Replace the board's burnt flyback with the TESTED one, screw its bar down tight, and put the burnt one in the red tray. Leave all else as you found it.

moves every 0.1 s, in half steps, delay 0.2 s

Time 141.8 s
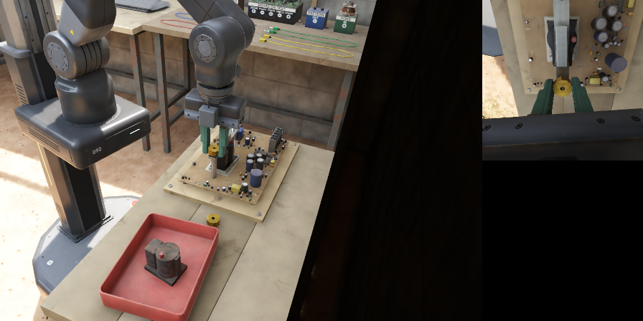C537 R494609405500600500592500461025e444488452

R498498501500538500500
R498498501500538500500
R498498501500540500500
R498498501500540500500
R498498501500540500500
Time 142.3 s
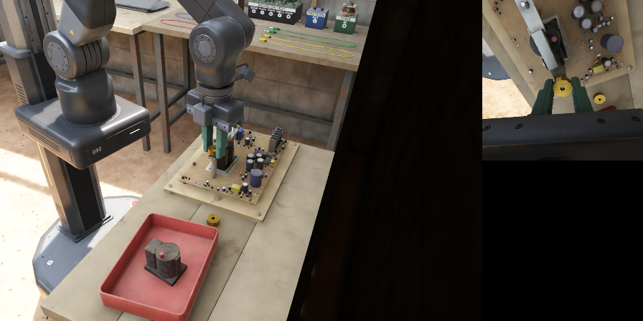C537 R494609405500600500573500431025e444488452

R498498501500538500500
R498498501500530500500
R498498501500520500500
R498498501500516500500
R498498501500516500500
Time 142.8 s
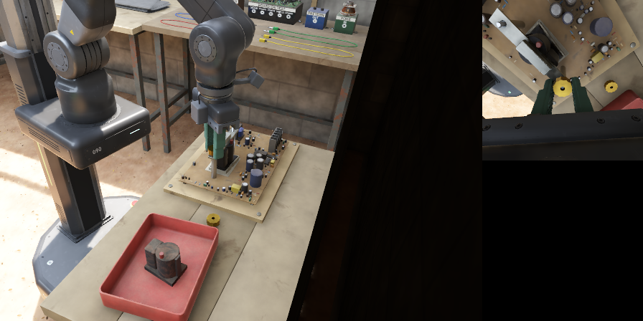C537 R494609405500600500551500414025e444488452

R498498501500518500500
R498498501500516500500
hold
hold
R498498501500504500510
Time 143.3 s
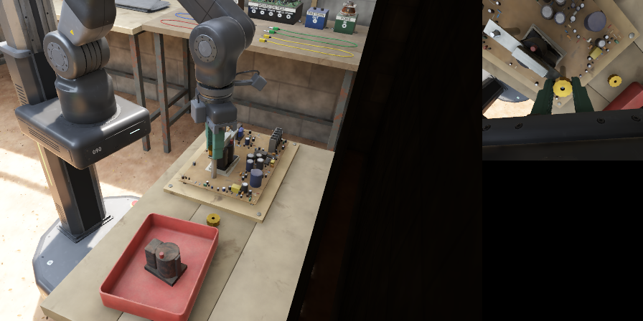C537 R494609405500600500540500408026e444488452

R498498501500504500505
hold
hold
hold
hold
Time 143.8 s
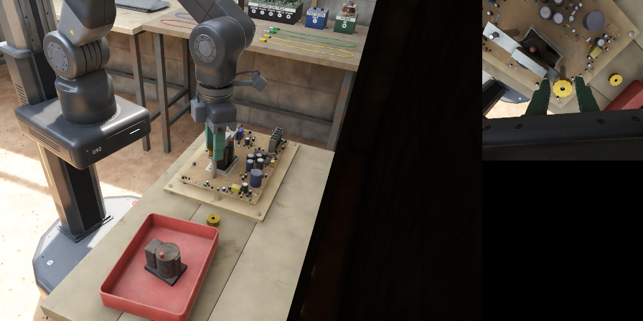C537 R494609405500600500538500408036e444488452

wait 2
R498482501
R497466499499494498509
R498464482499470498500
R499474465500444500500
R502486448501426502500
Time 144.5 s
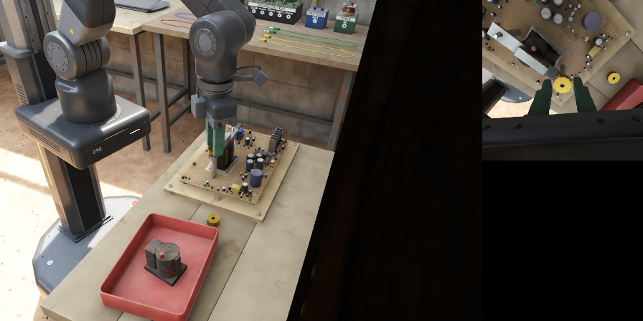C537 R494604404500600500542500409031e442487453

R503492441500416500500
R502498437500412500500
R500502438500412500500
R501514440500412500500
R500526445500412500500
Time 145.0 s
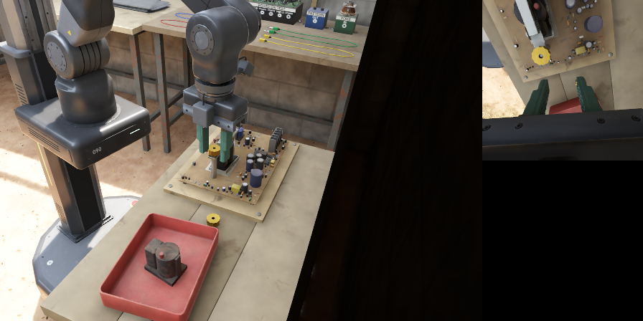C537 R495601391500600500588500453040e444489447

R500540455500412500500
R500550467499412498500
R500556478499412498500
R500558488500416500500
R498546494498432501500
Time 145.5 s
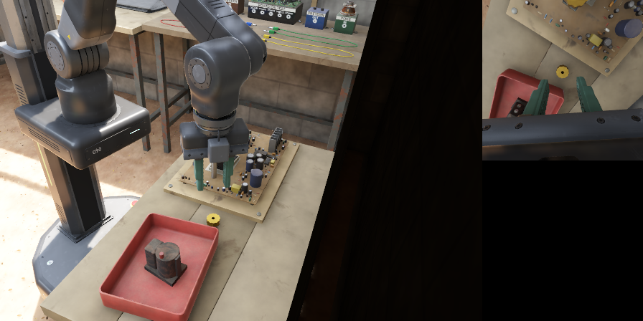C537 R495610377500600501594500533040e450497436

R499532498497452499500
R498516501499474498500
hold
hold
hold
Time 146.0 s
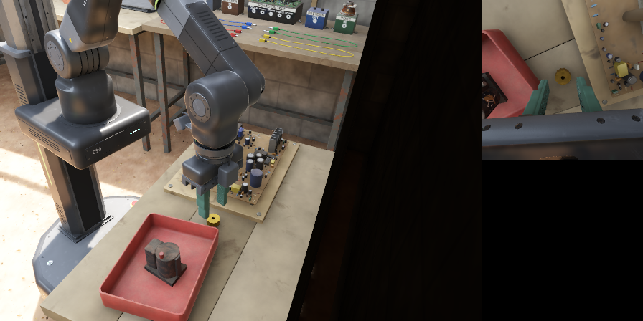C537 R495621375500600500563500578040e454502431

R501512502
R501524502
R501530502
R499530503
R499526503
R498518501
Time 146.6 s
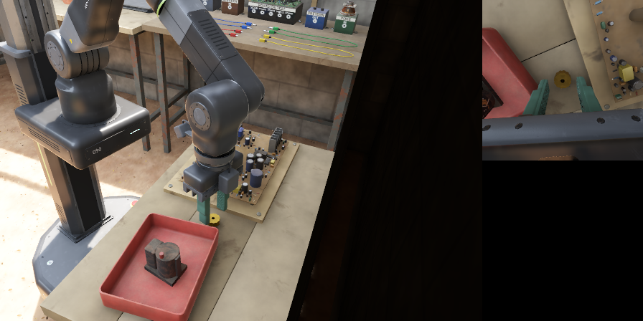C537 R496627375500600500563500578040e457505429

R498510501
hold
hold
R498496501500500500481
hold
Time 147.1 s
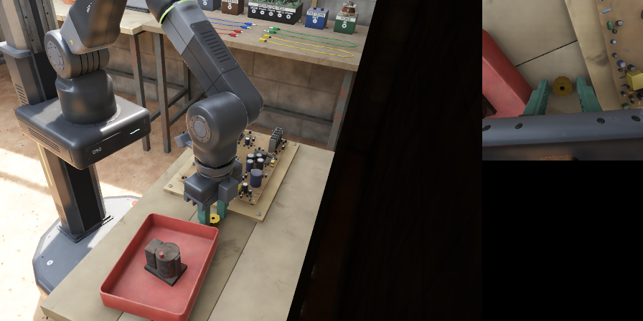C537 R496630375500600500563500578040e458506428

R498498501
hold
hold
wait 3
R498490501
R499476503500496500500
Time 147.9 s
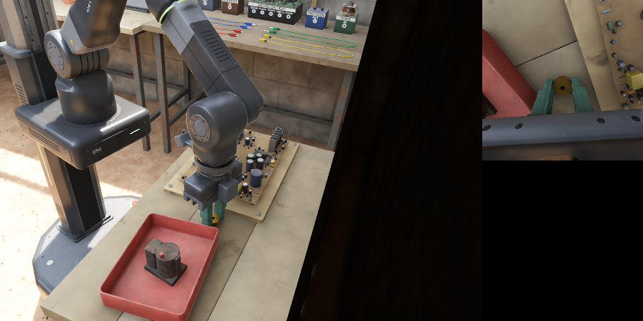C537 R496630375500600500563500578025e458506429

R499450503500478500500
R500426507500456500500
R501412513500442500500
R501410521500438500500
R506416534500438500500
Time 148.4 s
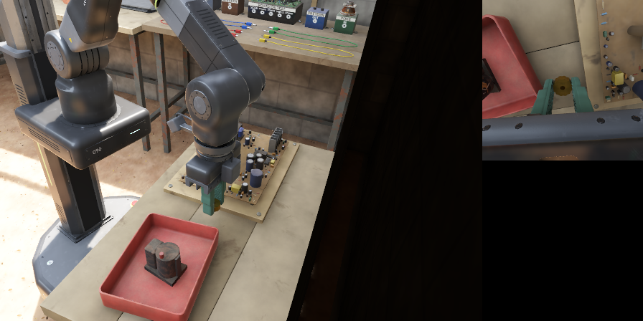C537 R496618376500600500544500590025e454501432

R506424551500438500500
R508446568500436500500
R511466583500436500500
R514484591501438502500
R512494592501438502500
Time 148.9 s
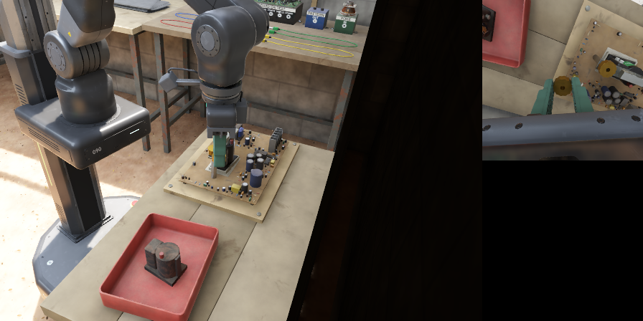C537 R498599389500600500486500599025e445491445

R512500592500438500500
R512500592500438500500
R513500594502436499500
R513502590502438499500
R508504576500448500500
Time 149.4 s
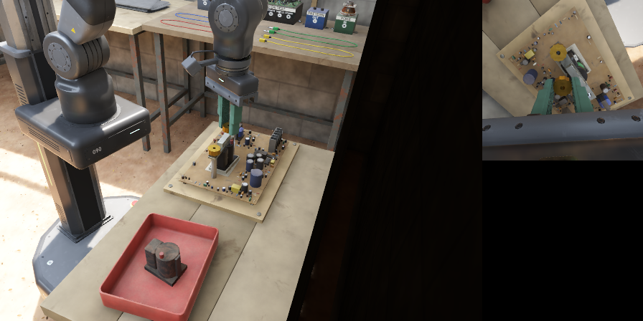C537 R502598414499600499433500574025e442486458

R505506556500462500500
R502504529502480499500
hold
hold
R498498501500500500500
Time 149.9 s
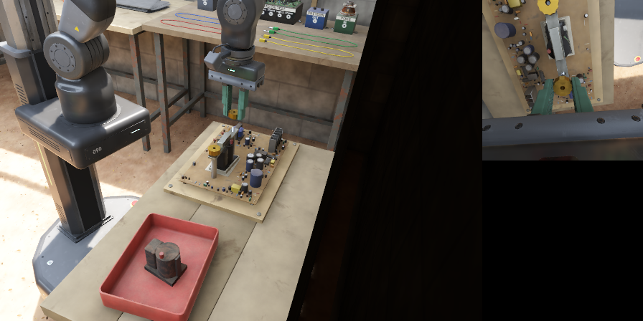C537 R504600429500600499411500545025e440484465

hold
R498510501
R497528499
R497534499
R498524501
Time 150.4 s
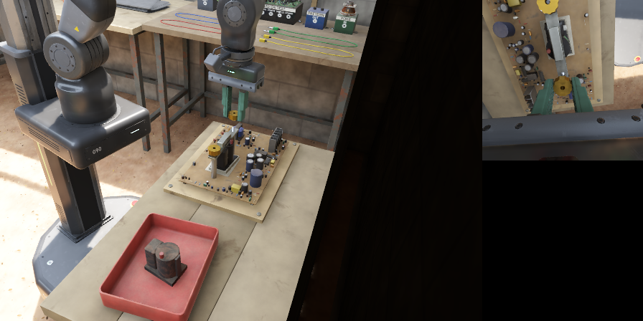C537 R504601429500600499411500545025e441484465

R500514500
R498512501
R498510501
R498504501
hold
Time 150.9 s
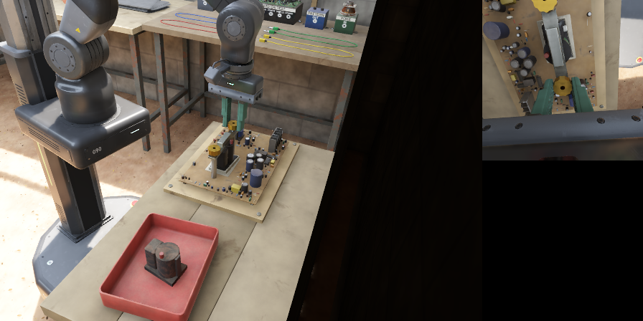C537 R504607429500600499411500545025e445486464

hold
R498500501500546500500
R498500501500594500500
R498500501500612500500
R498502501500612500500
R498502501500612500500
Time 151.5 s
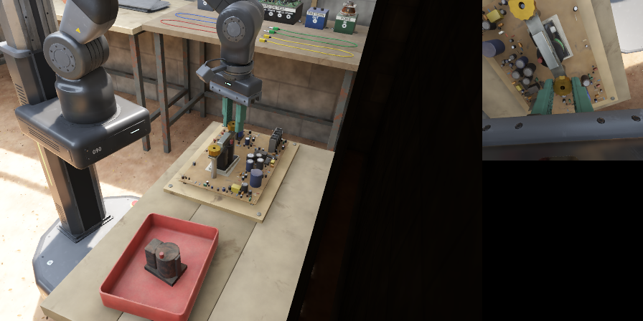C537 R504607429499600500431500573025e445486464

R498502501500612500500
R498502501500612500500
R498502501500612500500
R498502501500612500500
R498502501500614500500
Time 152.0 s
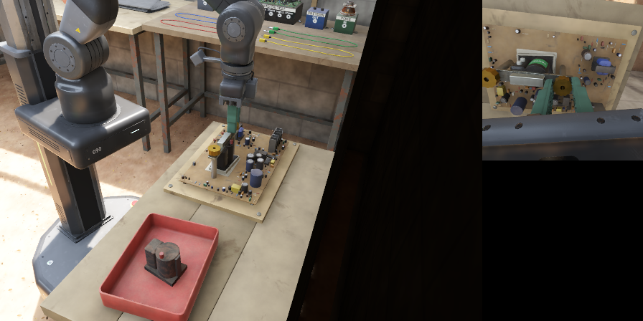C537 R504607429499600500539500592025e445486464

R499502503500614500500
R499502503500612500500
R499502503500612500500
R498502501500612500500
R498502501500612500500
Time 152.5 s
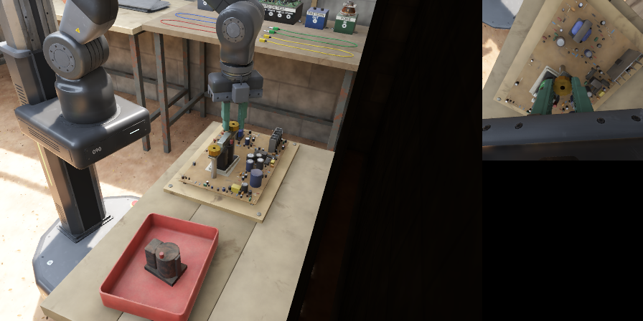C537 R504607429500600501599500512025e445486464

R498502501500614500500
R501502502500614500500
R501502502500612500500
R501502502500612500500
R501502502500604500510
